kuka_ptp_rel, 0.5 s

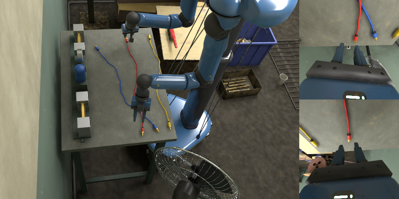R joints -3 -13 115 -24 -101 81, 355 -289 80, 2 -40 -92, 99 12 -3, 32. L joints 4 -12 116 -22 -96 66, 377 323 90, 9 39 -92, -96 27 2, 32. Torso joints 804. Base. Camera 598 1066 1439, -18 -53 -83, -98 16 11

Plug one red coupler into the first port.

R: PTP_REL {A1 -2.69, A2 1.41, A3 -2.78, A4 -1.72, A5 -1.31, A6 8.98}
R: GRIP(32.8)
L: PTP_REL {A1 -1.66, A2 -3.40, A3 -0.40, A4 -1.80, A5 2.00, A6 8.74}
